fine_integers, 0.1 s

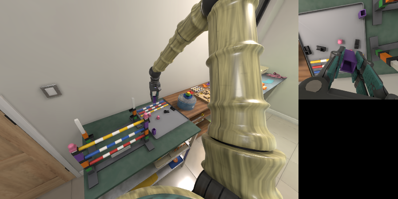R 705 -435 267, 0 -1 -100, 39 92 0, 26. Base. Camera 127 -46 744, 71 -42 -57, -51 -86 0
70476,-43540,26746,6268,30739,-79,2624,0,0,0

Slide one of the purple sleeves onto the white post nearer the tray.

72363,-39226,29511,4105,31072,61,1851,9,1,2
